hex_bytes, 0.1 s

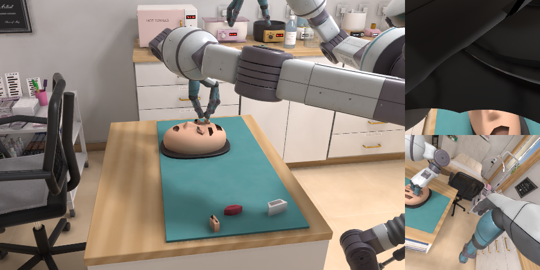R 183 214 1434, 0 100 0, -100 0 1, 119, tips 21 -14 152, 30 130 154, 6 130 155. L 7 454 1096, 3 98 -20, -99 0 -16, 0, tips 22 -47 153, 30 -65 155, 6 -67 155. Base. Camera 1371, 0 44 90, 100 0 0

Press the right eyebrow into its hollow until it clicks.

8008008008008008000008008008008008008008008008007F080883C800800800FFF8007F1801800800800800800800800800800
